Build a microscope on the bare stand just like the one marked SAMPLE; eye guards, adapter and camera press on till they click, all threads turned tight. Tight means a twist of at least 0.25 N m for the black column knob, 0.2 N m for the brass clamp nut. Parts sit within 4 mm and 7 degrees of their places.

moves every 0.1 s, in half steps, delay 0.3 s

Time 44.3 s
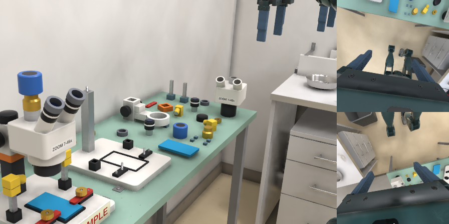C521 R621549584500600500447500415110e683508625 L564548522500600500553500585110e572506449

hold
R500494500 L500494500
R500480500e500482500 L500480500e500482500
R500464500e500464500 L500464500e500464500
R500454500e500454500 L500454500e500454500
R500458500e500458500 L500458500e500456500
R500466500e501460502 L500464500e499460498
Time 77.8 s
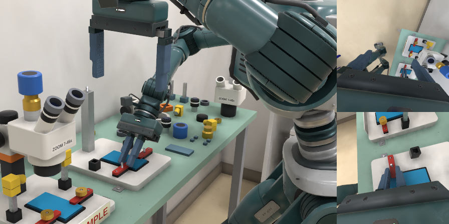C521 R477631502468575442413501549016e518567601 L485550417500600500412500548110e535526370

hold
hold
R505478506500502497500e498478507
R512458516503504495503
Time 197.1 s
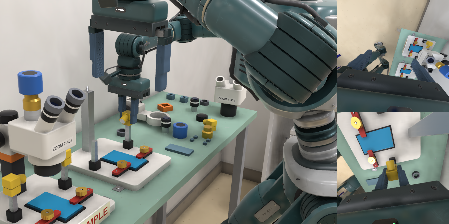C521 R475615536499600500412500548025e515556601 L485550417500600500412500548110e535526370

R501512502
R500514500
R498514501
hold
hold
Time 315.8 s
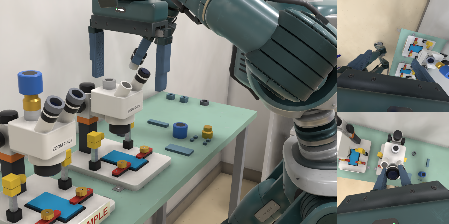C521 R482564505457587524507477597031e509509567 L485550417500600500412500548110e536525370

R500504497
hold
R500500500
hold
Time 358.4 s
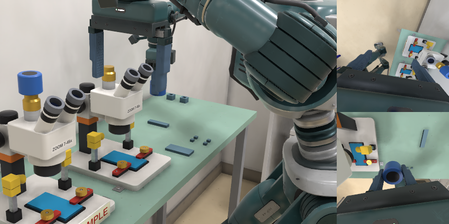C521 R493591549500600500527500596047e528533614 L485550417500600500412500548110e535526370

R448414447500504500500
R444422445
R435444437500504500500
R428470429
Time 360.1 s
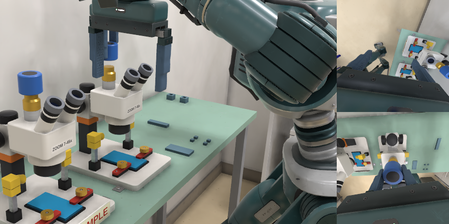C521 R463564520500600500532500595047e508520581 L485550417500600500412500548110e535526370

R500522500
R500526500
R500536500
R500542500
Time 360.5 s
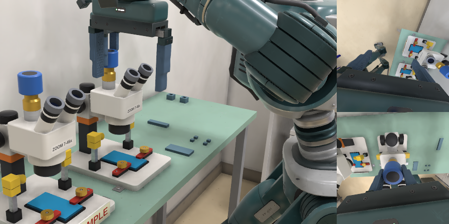C521 R464568521499600500532501595047e507522582 L486550417499600500412499548110e535526370

R500544500
hold
hold
R500528500
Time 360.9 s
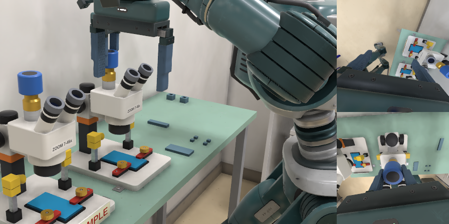C521 R464569520499600500532501595047e507522582 L486550417499600500412499548110e535526370

R500514500
R500502500
R500492500
R500490500
hold
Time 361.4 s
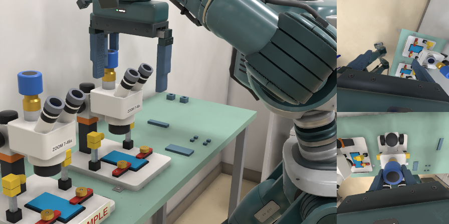C521 R463569520500600500532500595047e507522582 L485550417500600500412500548110e535526370

hold
R500496500
R500500500500500500510
hold
R500502500
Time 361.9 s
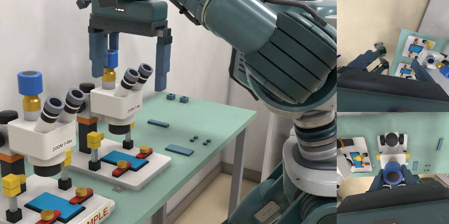C521 R463569520500600500532500595047e507522582 L485550417500600500412500548110e535526370

hold
hold
hold
hold
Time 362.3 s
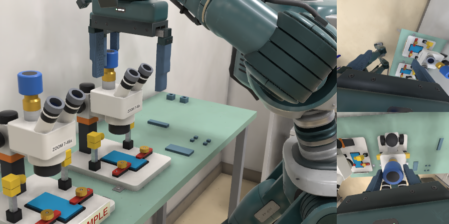C521 R463569520499600500532500595057e507522582 L485550417500600500412500548110e535526370

hold
R500476500
R501452502
R509438511
R519444523
R539462548
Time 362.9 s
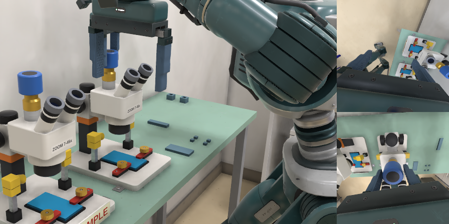C521 R463565520500600500532500595057e508520581 L485550417500600500412500548110e535526370

R556480573
R566492586
R565494581
R554494567
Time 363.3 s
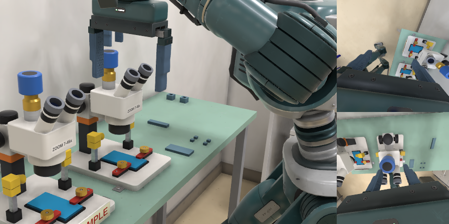C521 R469555528499600500532500595057e514517591 L485550417500600500412500548110e535526370

R540496550
R524498530
R511500514
R504500505
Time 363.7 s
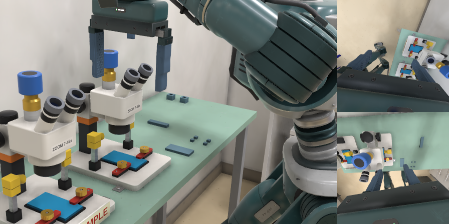C521 R481554544499600500532501595057e524518605 L485550417500600500412500548110e535526370

hold
hold
hold
hold
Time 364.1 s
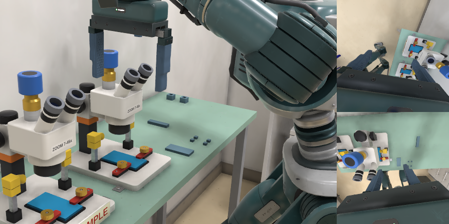C521 R484554547500600500532500595057e525519607 L485550417500600500412500548110e535526370

hold
hold
hold
hold
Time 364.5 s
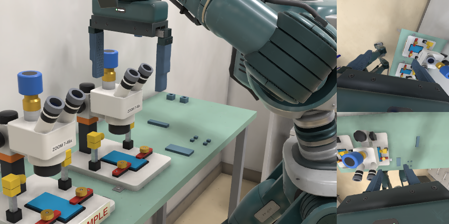C521 R484554547500600500532500595057e525519607 L485550417500600500412500548110e535526370

hold
hold
hold
hold
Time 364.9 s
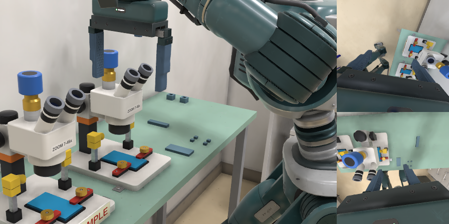C521 R484554547500600500532500595057e525519607 L485550417500600500412500548110e535526370

done
